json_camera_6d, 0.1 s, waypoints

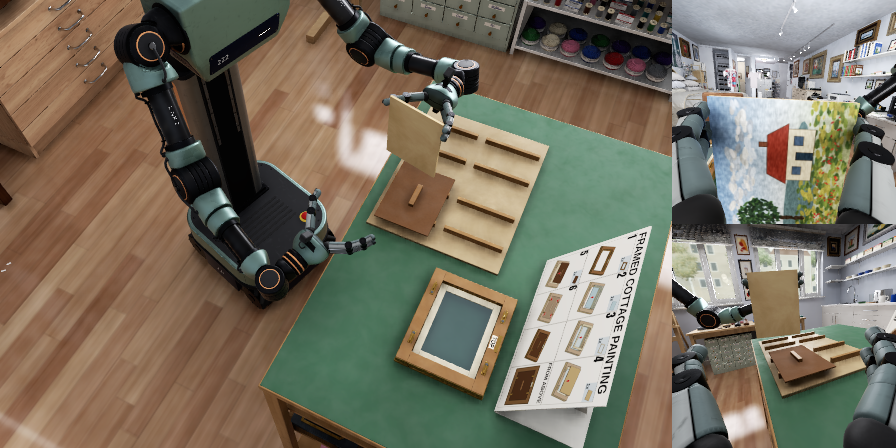R 22 -22 1437, 71 -67 22, 69 62 -37, 126, tips 0 -91 135, 12 89 137, -12 90 136. L 187 -251 1444, -62 54 -56, -77 -52 35, 126, tips 0 82 141, 12 -83 141, -12 -84 140. Base. Camera 2153, -2 -55 -84
{"right": {"position": [0.022, -0.022, 1.437], "rotation": [-0.112, -0.414, -0.903, 0.694, 0.618, -0.369], "gripper": 0.126, "thumb": [0.000, -0.091, 0.135], "index": [0.012, 0.089, 0.137], "middle": [-0.012, 0.090, 0.136]}, "left": {"position": [0.187, -0.251, 1.444], "rotation": [0.102, -0.657, -0.747, -0.775, -0.523, 0.355], "gripper": 0.126, "thumb": [0.000, 0.082, 0.141], "index": [0.012, -0.083, 0.141], "middle": [-0.012, -0.084, 0.140]}, "base": [0.000, 0.000, 0.000]}

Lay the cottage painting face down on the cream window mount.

{"right": {"position": [0.047, -0.056, 1.435], "rotation": [-0.233, -0.315, -0.920, 0.716, 0.585, -0.381], "gripper": 0.126, "thumb": [0.000, -0.090, 0.135], "index": [0.012, 0.090, 0.136], "middle": [-0.012, 0.090, 0.136]}, "left": {"position": [0.163, -0.225, 1.423], "rotation": [0.107, -0.653, -0.750, -0.752, -0.547, 0.368], "gripper": 0.126, "thumb": [0.000, 0.076, 0.144], "index": [0.012, -0.078, 0.143], "middle": [-0.012, -0.077, 0.143]}, "base": [0.000, 0.000, 0.000]}
